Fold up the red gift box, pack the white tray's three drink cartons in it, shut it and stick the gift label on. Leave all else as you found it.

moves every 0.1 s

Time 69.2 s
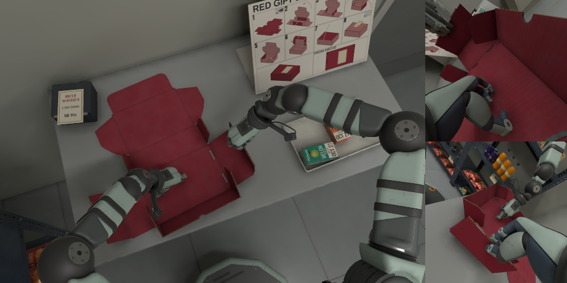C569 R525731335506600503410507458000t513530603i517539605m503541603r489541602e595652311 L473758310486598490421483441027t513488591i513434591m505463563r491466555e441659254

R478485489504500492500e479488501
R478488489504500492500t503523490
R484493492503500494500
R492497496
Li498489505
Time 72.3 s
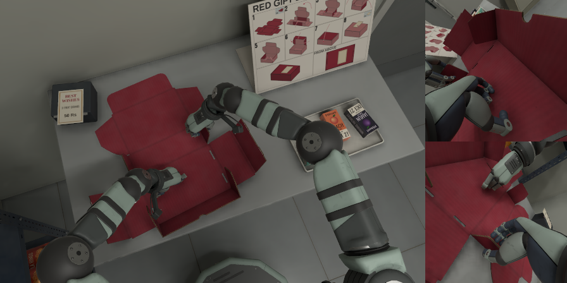C569 R499748354515597517407519468026t512520604i518558605m503558605r490559603e558665312 L472758310486598490421483441027t513488591i513433591m505463563r491466555e441659254

R500500500
hold
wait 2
Rt500503500i500498500m500497500r500496500
Rt500505500i500497500m500496500r500494500
R499500500m500495500r500494500
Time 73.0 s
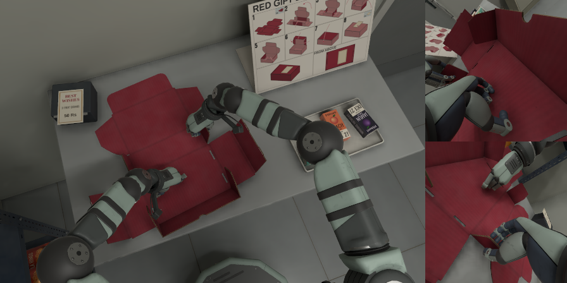C569 R499748354514597517407519468020t513523604i518556605m503555605r490555603e558665312 L472758310486598490421483441027t513488591i513433591m505463563r491466555e441659254

Rt500504500i500497500m500495500r500494500
Rt500504500i500497500m500495500r500494500
Rt500504500m500495500r500494500
Rt500504500i500497500m500495500r500494499
Rt500504500i500497500m500495500r500494499
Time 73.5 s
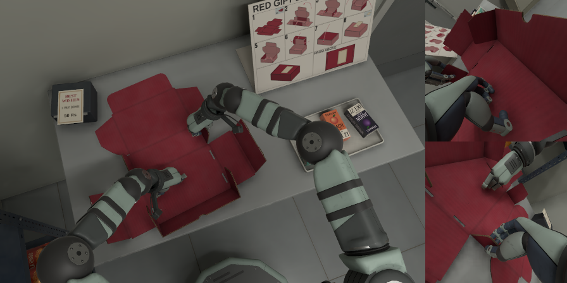C569 R499748354514597517407519468009t513529604i518552605m503548605r490546602e558665312 L472758310486598490421483441027t513488591i513433591m505463563r491466555e441659254

Rt500504500i500497500m500495500r500495500
Ri500497500m500495500
Rt500499500i500497501r500501500 Li498491506
Ri500497501m500500499
R500501500t500500499i500495500m500500499
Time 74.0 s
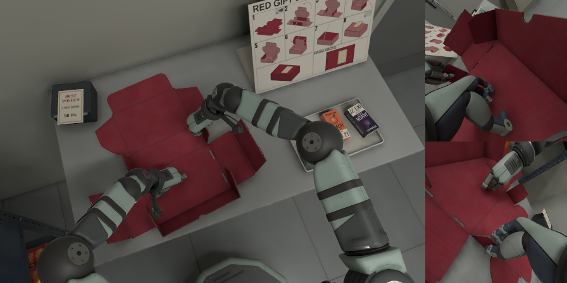C569 R499748354514597517407519468006t513528605i518548606m503544605r490545602e558665312 L473758310486598490421483441026t513488591i513434591m505463563r491466555e441659254

Ri500493500 Li498490505
Rt500507499i500497499m500498500r500499500
Rt501514496i499495497m500496499r500498499
Rt502520492i499492495m501494497r500497499
Rt502519492m501492496r500496498
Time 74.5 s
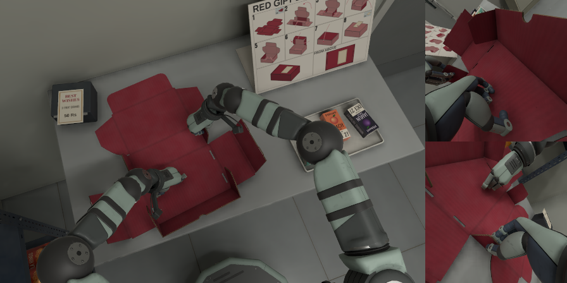C569 R499748354514597517407519467000t512532604i517543604m504544605r489545602e558665312 L473758310486598490421483441027t513488591i513434591m505463563r491466555e441659254

hold
R499500500
Rm500492496
R499500500
R499500500
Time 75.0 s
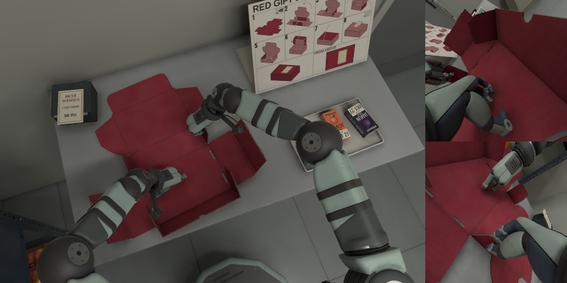C569 R499748354514598517407519467000t512532604i517542604m503544605r489545602e558665312 L473758310486598490421483441027t513488591i513434591m505463563r491466555e441659254

hold
R499500500
hold
Li498489505
hold
R501498496501500500500e506500502
R504494489503500501500i500494498m501491496
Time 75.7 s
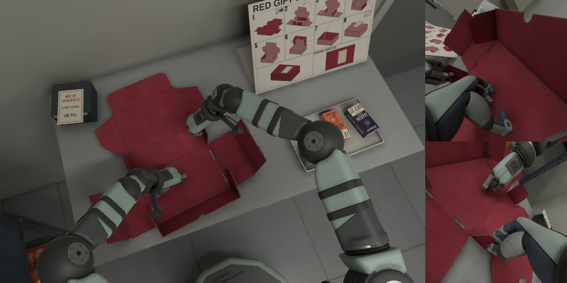C569 R499747353514597518407519467000t512532604i517542604m503544605r489545602e559665312 L472758310486599490421483441027t513488591i513434591m505463563r491466555e441659254

R507493483504499502500
R509494479504498502500
R510496478504498501500
R509499477504499501500
R508502477504499502500t504519492m500492495r501499500
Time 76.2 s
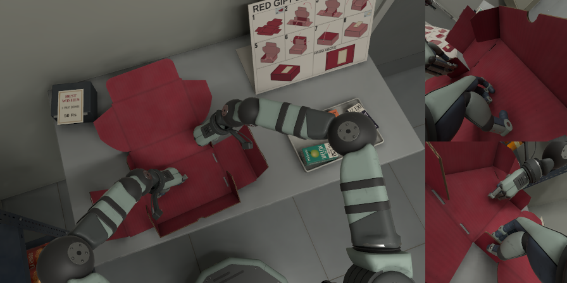C569 R503745345510596527408519467000t511532604i518543604m504543605r489543601e573659314 L473758310486598490421483441027t513488591i514434591m505463563r491466555e441659254

R509506478504498502500
R509510480503498501500 Li496489505
R508514482502499500500t507519492
R506515485502499500500e510508501
R505516489501499500500e508509501
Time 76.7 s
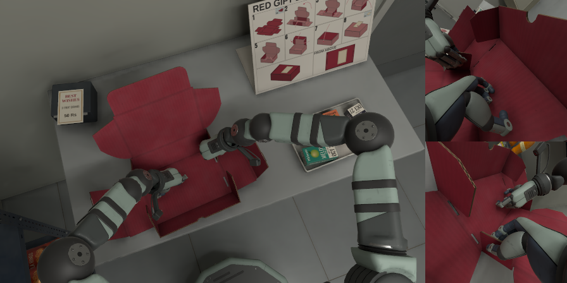C569 R507748336505594535408518466000t512532604i518543605m505542604r490543601e581659314 L473758310486598490421483441027t513488591i514434591m505463563r491466555e441659254

R504514493m499494498e504508501 Li496489505
hold
R501507499499500499500
hold
hold
hold
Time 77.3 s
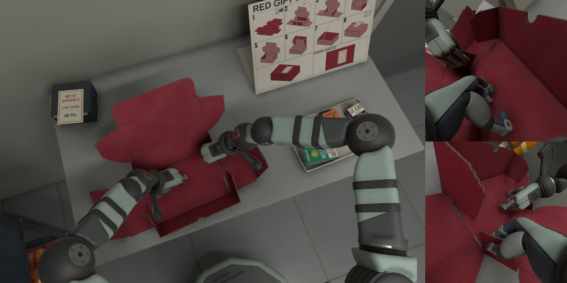C569 R508750335505594535408518466000t513532604i518543605m503542604r490542601e582661314 L473758310486598490421483441027t513488591i513434591m505463563r491466555e441659254

L492493495
L491475493498499503500
L493464494502500501500i498496501
R503505499 L496460492506502500500i501507497
R504505499 L496465489510504499500i502510496
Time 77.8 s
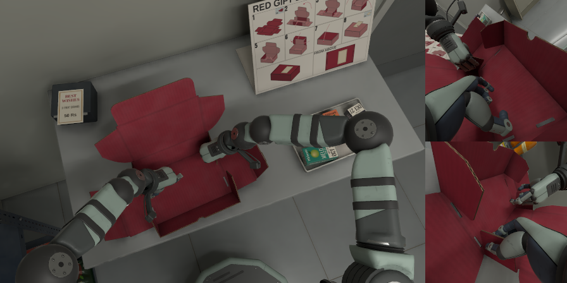C569 R507750335505594534408518465000t514532604i518543605m503542604r490542601e582660314 L470745307484599493421483441031t513488591i512426595m505463563r491466555e437648248

L495471488514505499500e477485472
L494475488517506498500e474491469
L493477488518506497500
L493479487518506498500
Rt502518493 L493481486519507499500
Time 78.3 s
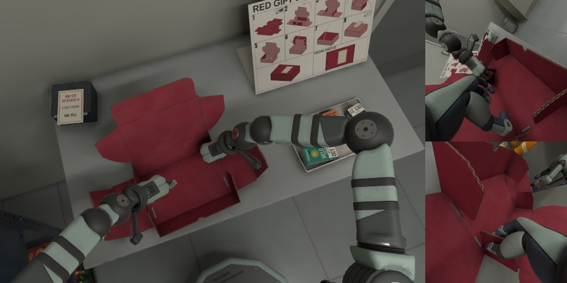C569 R507750335505594535408518465000t514532604i518543605m503542605r490542601e582660314 L468732302487597521415501447027t513488591i513433592m505463563r491466555e425642230

L492486485520507501500
L490492483522506503500
L488497481524506505500
L487501479525507507500
L488502480523506507500
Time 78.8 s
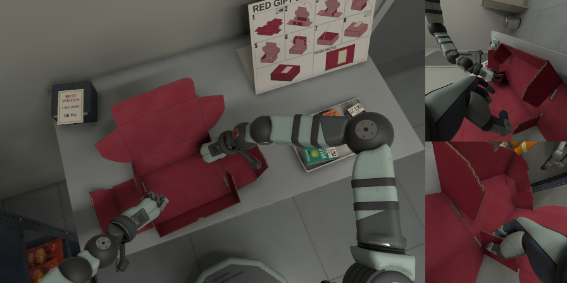C569 R507750335505594535408518466000t513532604i518543605m503542605r490542601e582660314 L462727293487577563408514463027t513488591i513433592m505463563r491466555e414649209

L490502484519505507500
L495501491511503505500
L499501497504501502500
L502500500
hold
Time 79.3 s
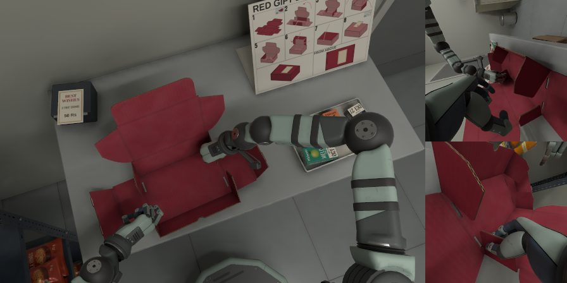C569 R507750335505594535408518466000t513532604i518543605m503542605r490542601e582660314 L459727289485563576406514470027t513488591i513433592m505463563r491466555e411656200

hold
hold
Rt501518492m501494496 L502500500
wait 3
Li500499501
Lt501503506i500495507m499499509r500501504
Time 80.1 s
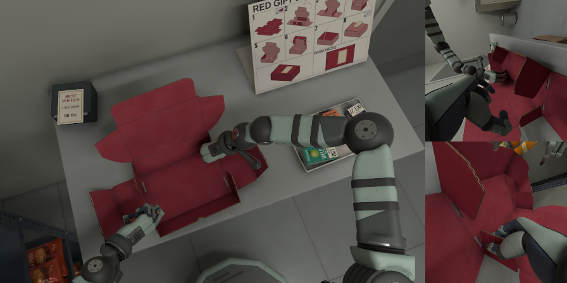C569 R507750335505594535408518466000t513533604i518543605m503542604r490542601e582660314 L460727289485563576406514470027t513488591i513433592m505463563r491466555e411656201

Lt501511512i502486513m499492527r500500521
Lt500518512i503483511m498468539r498478542
Lt500518507i504487505m499450532r498454542
Li502495501m499456516r498446524
Lt499506499i502497499m500474502r500467506
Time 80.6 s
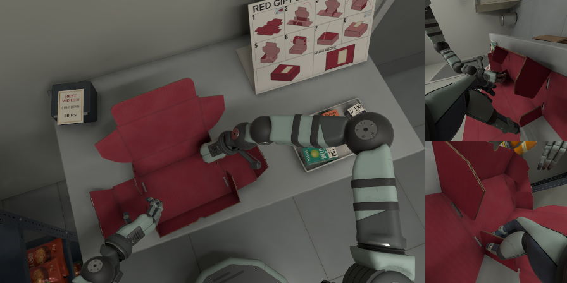C569 R507750335505594535408518466000t513533604i518543605m503542604r490542601e582660314 L460727289485563576406514470079t514508604i516413605m503420606r489428604e411656201

Lm500491499r500485498
Lr500493499
hold
R503506499 L502505497t500497501i500501500m500504500r500504500
R503507498 L504516492t500493501i500505500m500508500r500510500e498513501
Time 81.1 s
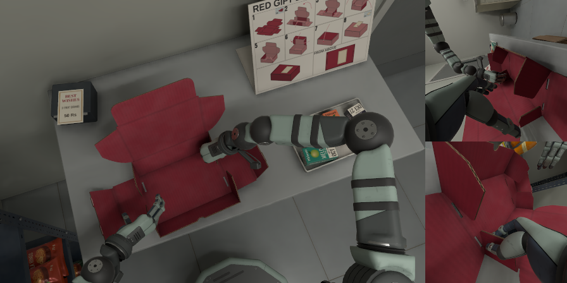C569 R507750335505594535408518466000t513533604i518543605m503542604r490542601e582660314 L460727289485563576406514470080t513511603i517415605m503411605r489411602e411657201

R504509497 L504523491t500490501i500507499m500510500r500511500
R504509497 L502525494t500489500i500506499m500511500r500510500
R504509497 L501524497t500489500m500511500r500510500
R504509497 L502523499t500489500i500505499m500511500r500511500
R504509498 L501520502t500489500i500507500m500510500r500505500
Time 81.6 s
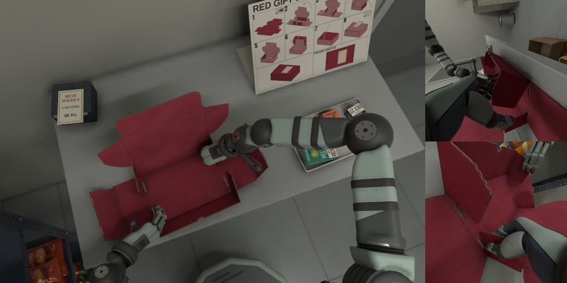C569 R508752334505594535408518466000t513532604i518543605m503542603r490542601e583661314 L461739286485563576406514470058t513496604i517425606m503427605r489428602e410665205

L499514506t500495500i500510500m500505500r500505500
R503505499 L498508509t500496500i501505500m500504500r500503500
Rt500518492m501495498 L497505511t500497500i501504500
L497503513t500496500i500501500
L497502513t499500500i500502500
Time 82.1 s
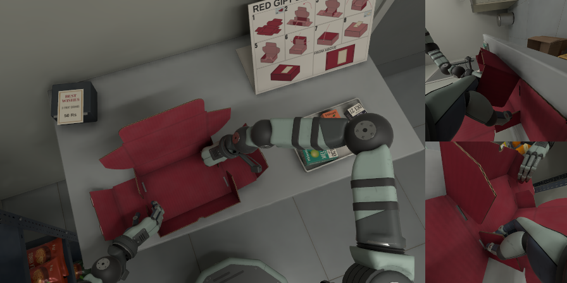C569 R508752334505594535408518466000t513532604i518544605m503542603r490542601e583662314 L459745290485563576406514470040t513487604i518434606m503435605r489434602e411668211

L496501512t500498500i500502500m500501500
L496502512t500501500i500501500m499500500
L496503513t500499500m499500500
L496503513t500501500m500499500
L496504512t501500500m501500500
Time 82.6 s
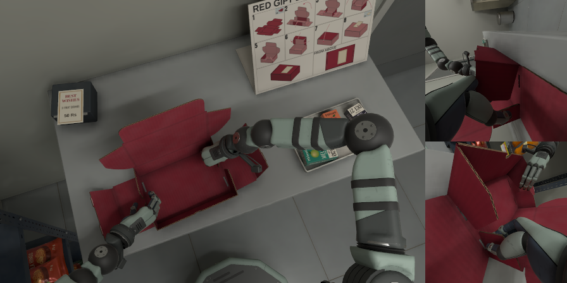C569 R508752334505594535408518466000t513532604i518544605m504542604r490542601e583662314 L456746298485564576406514470038t512486604i518436606m503435605r489434602e413668216

L496504512t501500500
L495504512t500499500
L496504511t499500500
L497504509
L499503506
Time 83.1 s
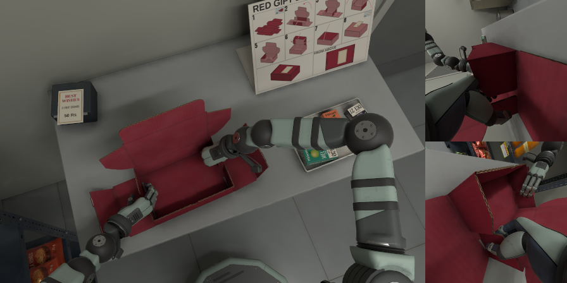C569 R508753334505594535408518466000t513532604i518544605m504542604r490542601e583662314 L454748304485564576406514470038t512486604i518436606m504435605r489434602e414669220

L500502503
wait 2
Ri498492496m500495498
hold
L500501499t500497500i500504500m500503500r500504500
L501501498t500495500i500506500m500505500r500505500
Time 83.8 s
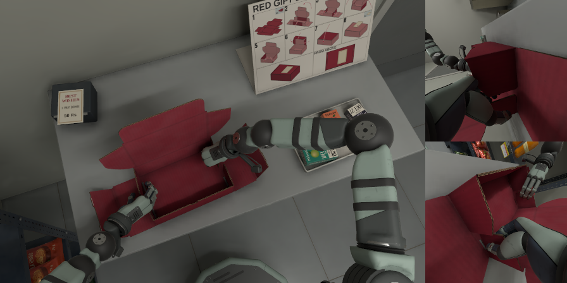C569 R508753333505594535408518466000t513533604i516544604m503542604r490542601e583662314 L454748304485564576406514470035t512485605i518438606m504437605r489436602e414669221

L501500497r500505500
L501499497t500495500i500506500m500505500r500506500
Lt500496500i500506500m500505500r500506500
L501500498t500496500i500506500m500505500r500506500
Lt500496500i500506500m500505500r500506500
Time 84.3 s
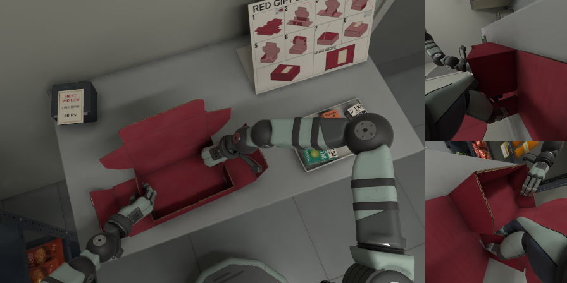C569 R508753333505594535408518465000t513533604i516544604m503542604r490542601e583662314 L454747304485564576406514470020t512478605i518447606m504445605r489445602e414668220

Lt500495500i500506500m500505500r500506500
Lt500495500i500506500m500505500r500506500
Lt500495500i500506500m500505500r500506500
Lt500495500i500507500m500505500r500506500
Lt500495500m500505500r500506500
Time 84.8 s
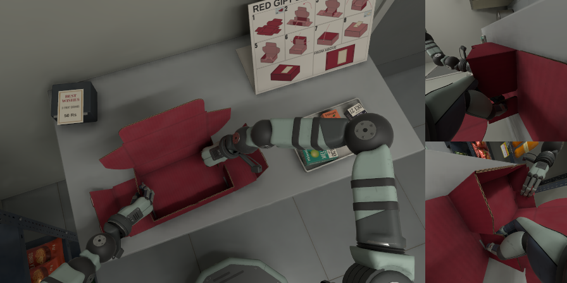C569 R508753333505594535408518465000t513533604i516544604m503542604r490542601e583662314 L454747304485564576406514470005t513471605i518456606m504452605r489454603e414668220

Lt500495500m500505500
Lt500499500m500505500r500501499
Lt501494498i500503499m500500499r501503499
Lt501487495i499507497m500501498r501504498
Lt502480492i499511496m500503498
Rt500518492i501492497 Lt502480492i499511495m500504498r501505498
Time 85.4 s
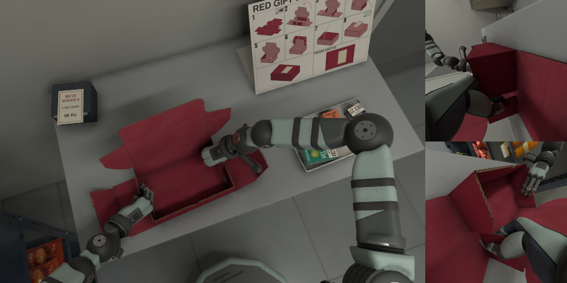C569 R508753333505594535408518465000t512533604i516544604m503542604r490542601e583662314 L454747304485564576406514470000t512469604i518459605m504455604r489455603e414668220

hold
hold
hold
Rt499509496i499496498m500497499 L501501499
R502503500t500501500i499500500m500499500 L501502499500500500500
R502501500t500499500i500501500m500501500r500501500
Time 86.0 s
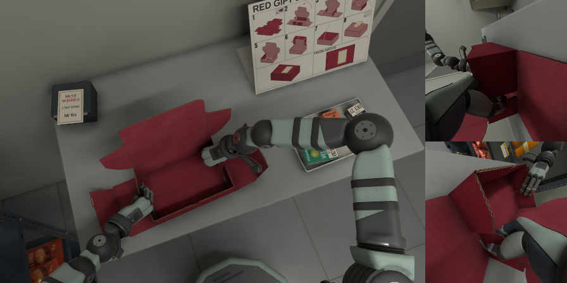C569 R508753333505594534408518466000t512532604i517544605m503543604r490542601e583662314 L454747304485564576406514470000t513469605i522460605m504457604r490455603e414669220

R502499500 L501503500499500500500t503480491i494510495
R501492498i500502500m500501500r500502500
R501484496t500500499i500502500m500501500r500502500 L500503499
R502475493t500496500i500505500m500506500r500506500 L500503499500500500500i494511495
R504468492498500500500t500490500i500509500m500512500r500508500
